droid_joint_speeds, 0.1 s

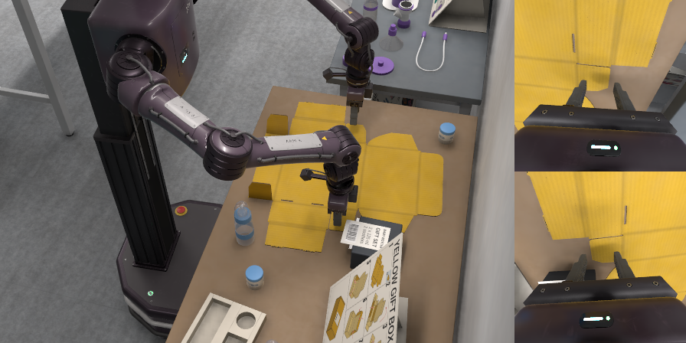R joints 78 31 -99 67 -69 0 126, 563 -189 59, 0 9 -100, -1 100 9, 50. L joints 77 32 -98 68 -69 -1 126, 560 191 58, 0 -9 -100, 0 100 -9, 50. Torso joints 791. Base. Camera 662 -1289 1456, -18 64 -74, 98 21 -6

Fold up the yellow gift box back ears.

[-0.18, -0.11, -0.04, -0.22, 0.17, -0.03, -0.11, 0.54, -0.18, -0.10, -0.02, -0.22, 0.16, -0.04, -0.03, 0.54, -0.002, 0.000, 0.000, 0.00]
